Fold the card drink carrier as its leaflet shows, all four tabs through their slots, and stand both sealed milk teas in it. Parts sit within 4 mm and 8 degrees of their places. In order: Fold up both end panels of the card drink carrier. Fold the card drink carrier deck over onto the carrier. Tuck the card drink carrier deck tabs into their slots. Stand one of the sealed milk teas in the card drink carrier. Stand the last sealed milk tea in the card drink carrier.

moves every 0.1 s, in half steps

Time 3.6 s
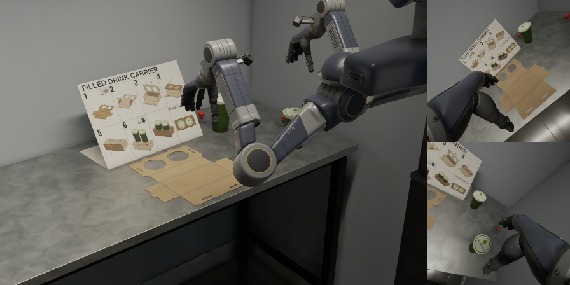C525 R575635697501600500452500588096t515488623i521606624m504606625r487607622l472604602e605637622 L497647619500600500548500412096t515512623i521394624m504394625r487393622l472396602e528651546

R504498500 L504498500
R504494500 L504494500
R504482500e500484500 L504482500e500484500
R504468500e500468500 L502466498e502468500
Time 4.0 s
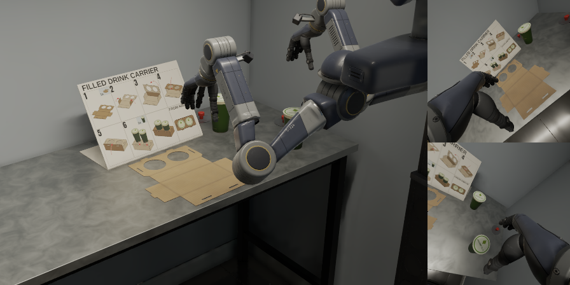C525 R575633697501600500452500588096t515488623i521606624m504606625r487607622l472604602e605635623 L497644619500600500548500412096t515512623i521394624m504394625r487393622l472396602e528650546

R504456498e500456500 L502454498e500456500
R504448498e498452502 L504446498e496452502
R504448498e498452504 L504446500e496452502
R504452500e500454502 L504452500e498456502
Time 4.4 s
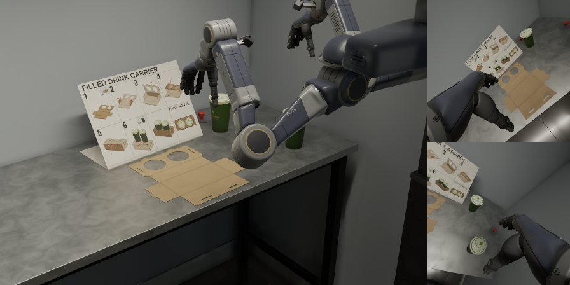C525 R575622697501600500452500588096t515488623i521606624m504606625r487607622l472604602e605625623 L497633618500600500548500412096t515512623i521394624m504394625r487393622l472396602e527639546

R502456500e500456500 L504458500e500458500
R502458500e500460500 L504458500e500460500
R504460498e500460500 L502458500e500460500
R504460498e500460500 L502460500e500462500
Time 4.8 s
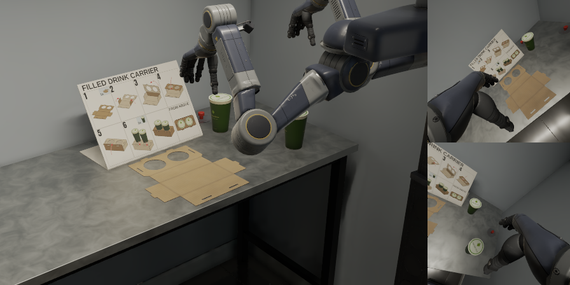C525 R575613697501600500452500588096t515488623i521606624m504606625r487607622l472604602e605616623 L497624619500600500548500412096t515512623i521394624m504394625r487393622l472396602e527630546

R504466500e502466498 L504466498e504468500
R504480500e502478498 L504480498e506480499
hold
L504498500
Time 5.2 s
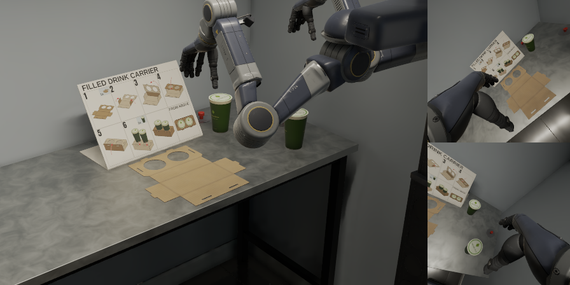C525 R575609697501600500452500588096t515488623i521606624m504606625r487607622l472604602e606611622 L497621618500600500548500412096t515512623i521394624m504394625r487393622l472396602e528625546

hold
hold
hold
B500502501
B501507502
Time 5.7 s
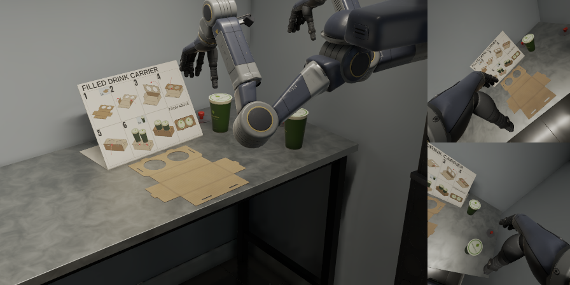C525 R575609697501600500452500588096t515488623i521606624m504606625r487607622l472604602e605611622 L497621618500600500548500412096t515512623i521394624m504394625r487393622l472396602e528625546

B502515504
B503523506
B503531509
B504537511
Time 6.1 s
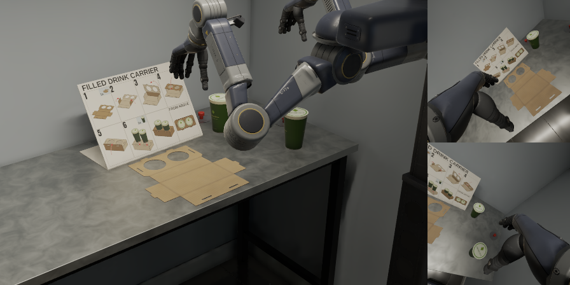C525 R565609692500600500451500587096t515488623i521606624m504606625r487607622l472604602e596611618 L488621613500600500549500413096t515512623i521394624m504394625r487393622l472396602e520625540

B505543512
B505548513
B505551515
B505554516
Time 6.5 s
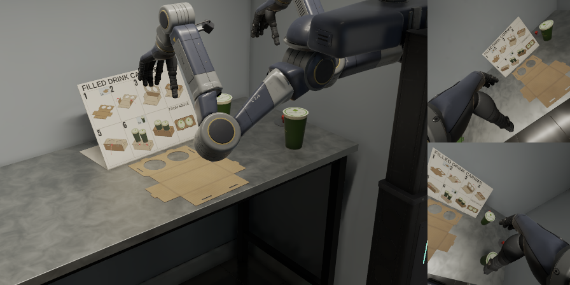C525 R541609681501600500447500585096t515488623i521606624m504606625r487607622l472604602e576611608 L468621598500600500553500415096t515512623i521394624m504394625r487393622l472396602e503625527

B506556516
B506556516
B505555516
B505553515
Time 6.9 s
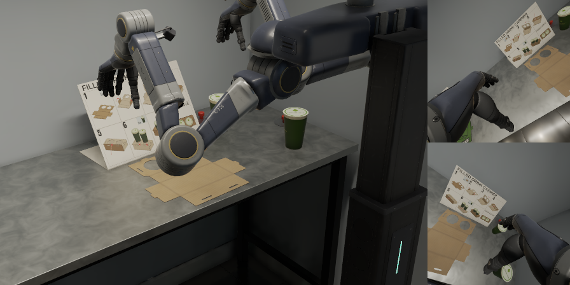C525 R514609666501600500443501582096t515488623i521606624m504606625r487607622l472604602e552611595 L445621579500600500557500418096t515512623i521394624m504394625r487393622l472396602e484625511

B505550514
B505546513
B505541512
B504534510
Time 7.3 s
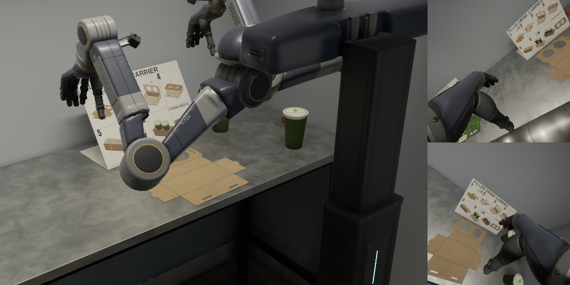C525 R492609652501600500440500580096t515488623i521606624m504606625r487607622l472604602e533611583 L427621563500600500560500420096t515512623i521394624m504394625r487393622l472396602e468625496

B503528508
B502521506
B502513503
hold
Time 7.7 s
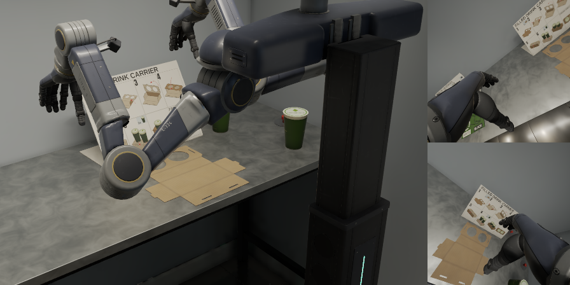C525 R482609646501600500438500579096t515488623i521606624m504606625r487607622l472604602e525611578 L418621555500600500562500421096t515512623i521394624m504394625r487393622l472396602e461625489

hold
hold
hold
hold
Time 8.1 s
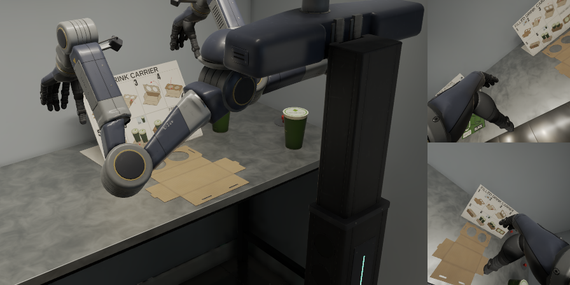C525 R483609647501600500438501579096t515488623i521606624m504606625r487607622l472604602e525611578 L419621556500600500562500421096t515512623i521394624m504394625r487393622l472396602e461625489

hold
hold
hold
hold
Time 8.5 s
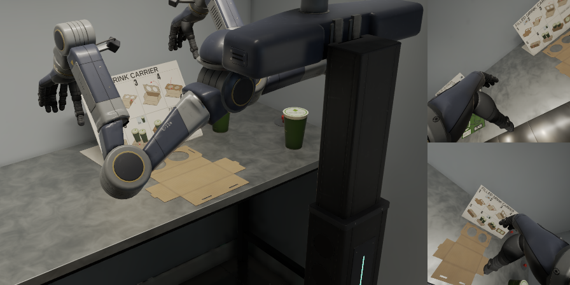C525 R482609646501600500438500579096t515488623i521606624m504606625r487607622l472604602e525611578 L418621556500600500562500421096t515512623i521394624m504394625r487393622l472396602e461625489

hold
Li499500500m500507500r500502500
R502498498 Li497500500m500533494r500520501l501508504
L502500498i495500500m501555473r501552487l503537506
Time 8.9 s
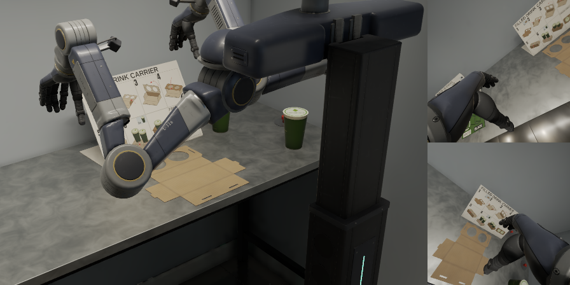C525 R482609646501600500438500579096t515488623i521606624m504606625r487607622l472604602e524611578 L419621556500600500562500421096t515512623i520394624m504407625r488400622l472398603e461625489

Lm502550457r502562457l507561486
Li497500500m502526461r502540448l506552460
Lm501508479r502513462l504525456
Lr501501488l500503475
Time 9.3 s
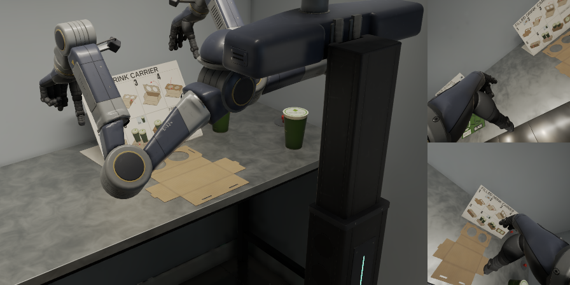C525 R482609646501600500438500579096t515488623i521606624m504606625r487607622l472604602e524611578 L418621556500600500562500421072t515512623i515395624m506456579r490460571l479462571e461625489

Lm500500495r500500498l501500492
Lm500500496r500500497l500500495
Ri499500500m500493500r500499500 Lr500500498l500500498
Ri497500500m500467494r500480501l501492504 Lr500500498l500500498
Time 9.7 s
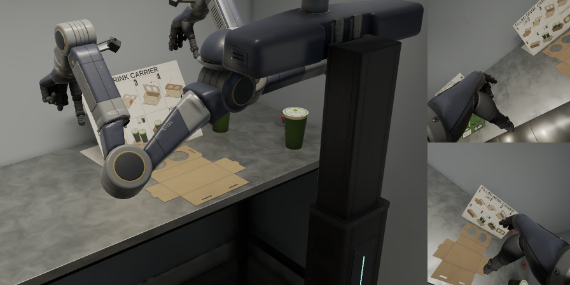C525 R482609646501600500438500579096t515488623i521606624m504605625r487606622l472604602e524611578 L418621556500600500562500421072t515512623i515395624m506457574r490460567l479461561e461625489

Ri495500500m501445473r501448487l503463506 Ll500500499
Ri495500500m502450457r502438457l507439486
Rm502474461r502460447l506448460
Rl504475456
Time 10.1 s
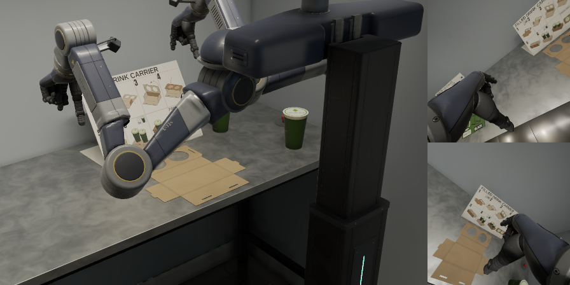C525 R482609646501600500438500579072t515488623i515605624m506545585r489541582l478542589e525611578 L418621556500600500562500421072t515512623i515395624m506457574r490460567l478461560e461625489

Rm500498493r501499488
Rm500499495r500500498
Rr500500498
Rr500500498l501500498
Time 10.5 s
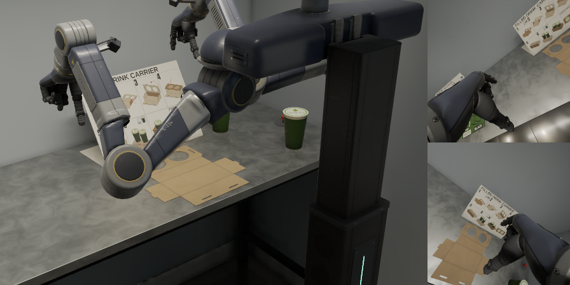C525 R482609646501600500438500579072t515488623i515605624m506543575r490540569l479538563e524611578 L418621556500600500562500421072t515512623i515395624m506457574r490460567l478461560e461625489

Rr500500498
Rr500500498l500500498
R506506501t500505502i500490502l500501498 L507502507t500495501i500509501
R518528514t500512501i500483498 L524520538t500488501i500516500
R527550527i500484496l500500499 L539538570t500488501i500515496
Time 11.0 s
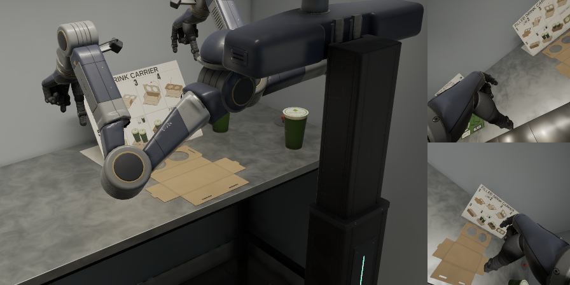C525 R483612647501600500438501579061t515493624i515594625m506543574r490540566l479539560e525613578 L420623559500600500562500421061t515506624i515405625m506457574r490460567l478461560e461627491

R532558535500498500500t500511499i500488488 L547546586500498500500t500489498i500514487
R532560535t500510494i501488485 L549546585t500490493i501512484e485520534
R532558533t500512487i501490488 L549546583t500487485i501510488
R531558529t501511484i501497494e511534505 L547544582t501489485i501503495
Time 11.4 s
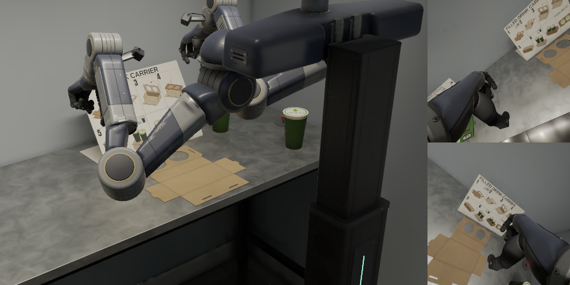C525 R490625655501600500437501578036t516509618i516577609m506543574r490540566l478539559e527622580 L430634578500600500562499422035t516490617i516423609m506457574r490460567l478461560e457632499

R531558529500498502500t501510488i501498499 L546544580500498500500t501491491i500499500
R531558531t499501501i500496499 L547546582t500495499i501505499m500500499r500499498l501500499
R532558533t499505504i501490498m500500497r500501498l501501498 L547546584t500499498i500502500m500499500r500500499
R532560533t500502498i499500500m500501500r500500501l501500500 L547546584t499500499i500503499m500499500e482512560
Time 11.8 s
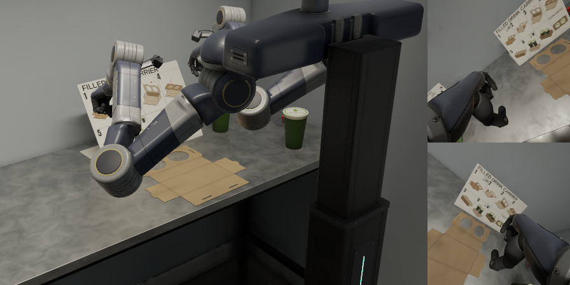C525 R496638662500600500437500577026t515516612i517571606m506543574r490540565l479539559e529630582 L439644596501600499563499423025t516482609i517427607m506456574r490460565l479461559e452636511

R532560533t500505495i500498499m500500499r500500499l500500499 L547546584502498502500t500494497i501506498m500500498r500500498l500499498e484510562
R531558531t500498496i499505501m500500502r500500501l500500501 L547546582t500499499i500499500m500501500r500500501l500500501
R531558531500498500500t500499498l500500501 L547544582r500500501l500500501
R531558531m500500501e513528513 L547546582
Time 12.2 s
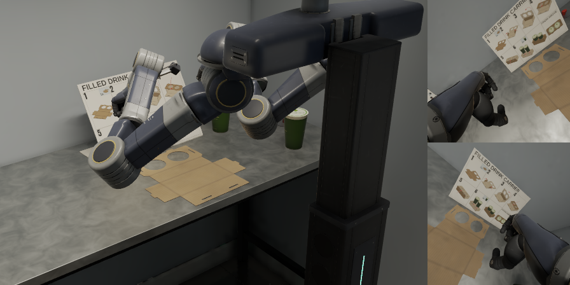C525 R502652669500600500436501577025t516519607i517574607m506544574r490540566l479539559e533638585 L448655615500600500564500423023t516480606i517427607m506457574r490460566l479461560e449638526

R531558531e513526513 L547546582
R529554529e516526514 L544542578500498500500
R523544524500498502500e513522513 L536534561
R516530516 L524522540
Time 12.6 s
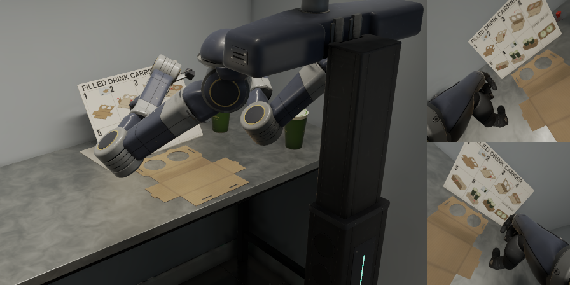C525 R507664676500600499435500576025t516519606i516575607m506544574r490540566l479539560e536643588 L457664632500600499565499424025t516481606i517425607m506457574r490460566l479461560e450640542

R511516507 L514512521
R506506501 L509504509
hold
hold
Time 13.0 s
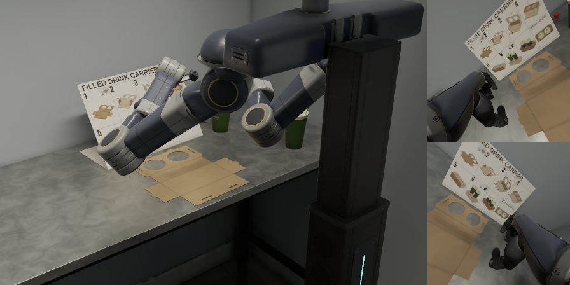C525 R508666677500600500435500576025t516519606i516575607m506544574r490540566l479539560e537644589 L459666635500600500565500424025t516481606i517425607m506457574r490460566l479461560e450641545

hold
hold
R504498500
R506498497 L504498500
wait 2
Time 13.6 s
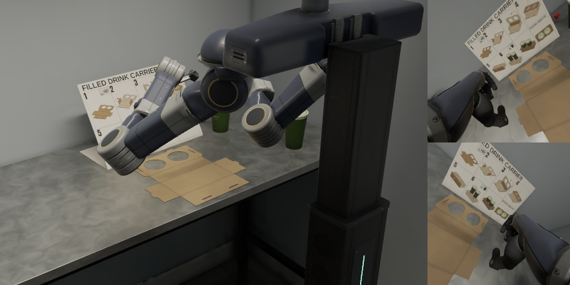C525 R509666677500600500435500576025t516519606i516575607m506544574r490540566l479539560e537644589 L459666635500600500565500424025t516481606i517425607m506457574r490460566l479461560e450641545

hold
L504498500e511514505
Le533542509
Le550558513
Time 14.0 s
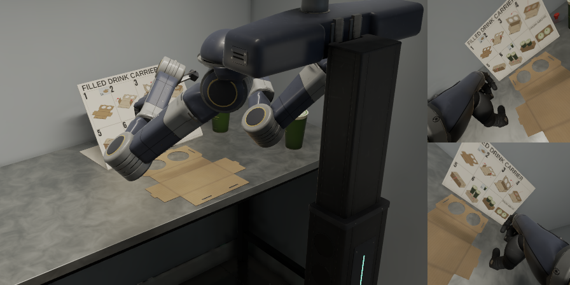C525 R509666677500600500435500576025t516519606i516575607m506544574r490540566l479539560e537644589 L459666635501600500565500424025t516481606i517425607m506457574r490460566l479461560e453645546

L504498500500500502500e556558516
Le558552518
Le558546520
Le556540520
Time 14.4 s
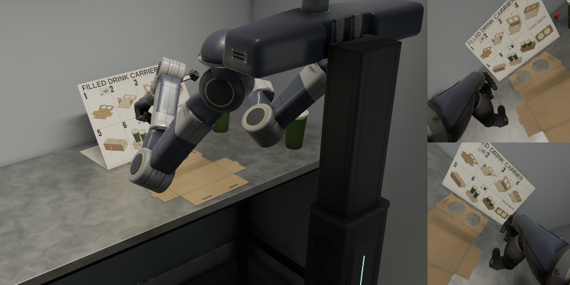C525 R509666677500600500435500576025t516519606i516575607m506544574r490540566l479539560e537644589 L459666635500600500565500424025t516481606i517425607m506457574r490460566l479461560e466657549

Le554534521
R502498500 Le552528521
Le552524521
Le550520521
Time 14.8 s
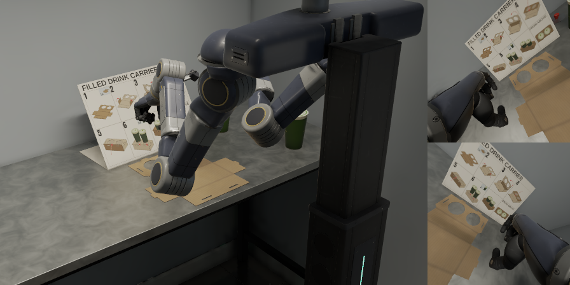C525 R509666677500600499435500576025t516519606i516575607m506544574r490540566l479539560e537644589 L459666635500600500564500424025t516481606i517425607m506457574r490460566l479461560e478663554

Le546516519
Le544514520
Le538510518
L502500498
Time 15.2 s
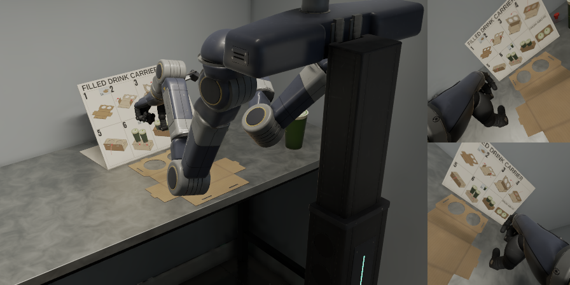C525 R509666677500600499435500576025t516519606i516575607m506544574r490540566l479539560e537644589 L459666635500600500564500424025t516481606i517425607m506457574r490460566l479461560e488666558

hold
hold
hold
Re507508505
Re524532520
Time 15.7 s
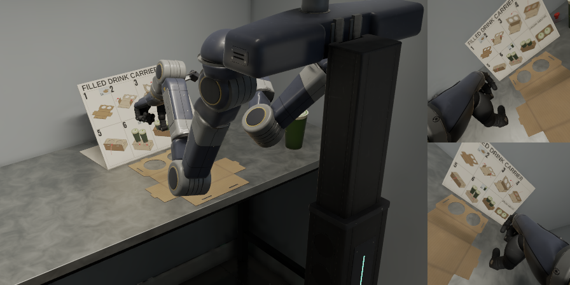C525 R508666677500600500435500576025t516519606i516575607m506544574r490540566l479539560e537645589 L459666635500600500565500424025t516481606i517425607m506457574r490460566l479461560e488666558

Re538550532
Re542550538
R504498500500500500500e544544540
Re544540540
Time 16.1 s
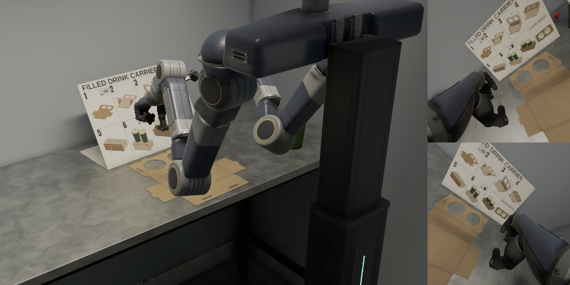C525 R509666677500600500435500576025t516519606i516575607m506544574r490540566l479539560e546655597 L459666635500600500565500424025t516481606i517425607m506457574r490460566l479461560e488666558

Re542534540
Re540528540
Re538524538
Re536520538
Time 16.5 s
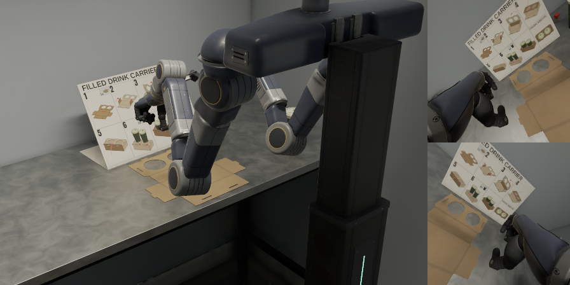C525 R509666677500600500435500576025t516519606i516575607m506544574r490540566l479539560e555662605 L459666635500600500565500424025t516481606i517425607m506457574r490460566l479461560e488666558

Re534518537
Re532514535
Re530510533
R502500498
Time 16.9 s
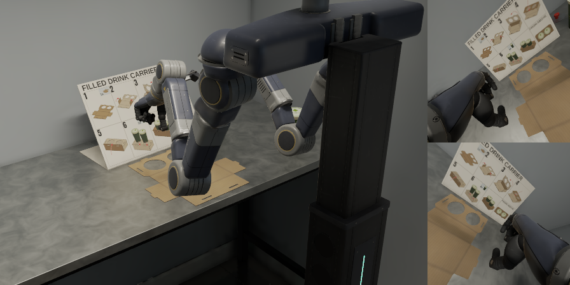C525 R509666677500600500435500576025t516519606i516575607m506544574r490540566l479539560e563665613 L459666635500600500565500424025t516481606i517425607m506457574r490460566l479461560e488666558

hold
R500498498
hold
hold
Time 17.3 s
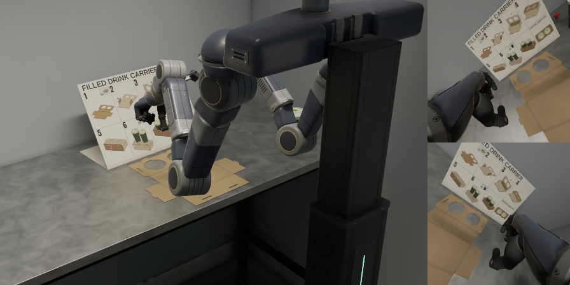C525 R509666677500600500435500576025t516519606i516575607m506544574r490540566l479539560e563665614 L459666635500600500565500424025t516481606i517425607m506457574r490460566l479461560e488666558

R534530498502502502500 L497528468500498500500
R564560497502504502500 L491560437502496502500
R572576497502504502500 L493576430504496502500
R560582496502504502500 L494582444502496502500
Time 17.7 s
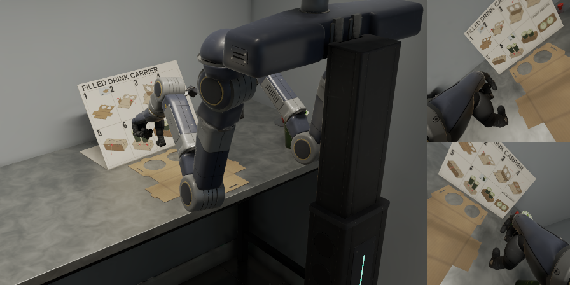C525 R519677677499600501437499578025t516519606i516575607m506544574r490540566l479539560e576671608 L458677625499600501566501425025t516481606i517425607m506457574r490460566l479461560e499671546

R538594498 L496592464
R518600500 L496600482
R506604501 L497604492
R502598500 L500598496
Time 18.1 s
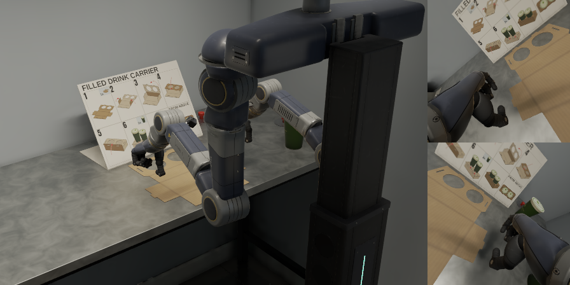C525 R524699677499600501438499578025t516519606i516575607m506544574r490540566l479539560e591673602 L457698620499600501567501426025t516481606i517425607m506457574r490460566l479461560e511673536

R502576496 L502576498
R502552496 L502552498
R502530498 L502530498
R500514500 L502516498
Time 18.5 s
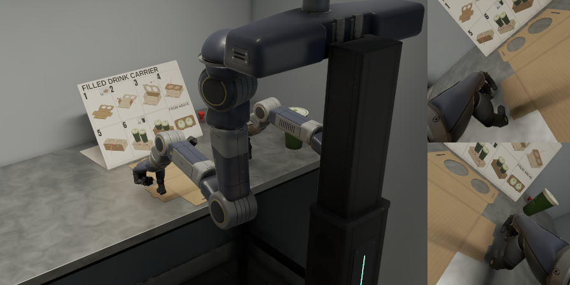C525 R524712677499600501438498578025t516519606i516575607m506544574r490540566l479539560e595673600 L457711620499600501567502426025t516481606i517425607m506457574r490460566l479461560e515673534

R500504500
hold
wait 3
R500500498
hold
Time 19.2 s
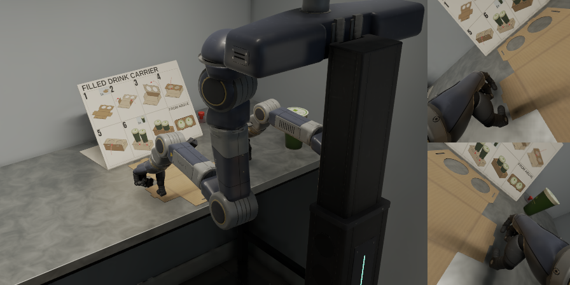C525 R524712677499600501438498578025t516519606i516575607m506544574r490540566l479539560e595673600 L457712620499600501567502426025t516481606i517425607m506457574r490460566l479461560e515673533

hold
hold
R502510500 L494512497502498502500
R502522502500502502500 L487526495
R502524502 L491526495
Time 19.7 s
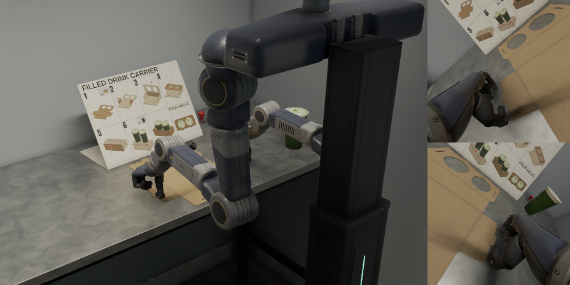C525 R524715677498600501438498579025t516519606i516575607m506544574r490540566l479539560e595673600 L455715619498600502568503426025t516481606i517425607m506457574r490460566l479461560e515673533

R502518502 L498518498
R502512500 L502512500
R500508498 L504508500
R497504494 L506504501
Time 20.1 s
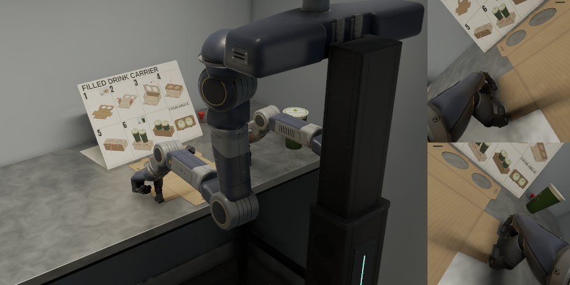C525 R524718678498600501439498579025t516519606i516575607m506544574r490540566l479539560e595673600 L455718619498600502568503426025t516481606i517425607m506457574r490460566l479461560e515673533

R495502492t502500500 L508504503
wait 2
Lt502500500
Lt502500501
Rt501503501i501496501 Lt502497500i500504500
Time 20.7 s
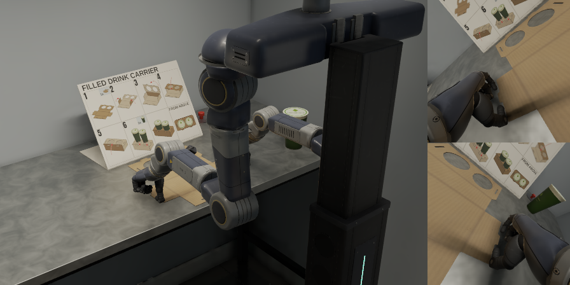C525 R523718677498600501438498579025t517519606i516575607m506544574r490540566l479539560e595673600 L456718620498600502567503426024t515480606i517425607m506457574r490460566l479461560e515673533

Rt501511501i501488501 Lt502489500i501512500
Ri501488500
Ri501495500 Li500505500
Lt501500501
